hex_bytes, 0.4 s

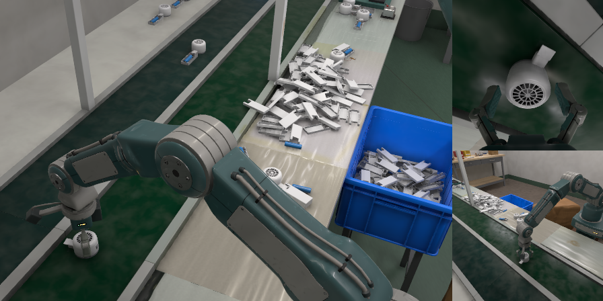R -274 842 746, 0 100 0, -29 0 96, 65. Base. Camera 868, 2 61 79, 100 -4 0

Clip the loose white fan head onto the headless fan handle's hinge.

7FD8007FB8027FD7F5A2F800800800
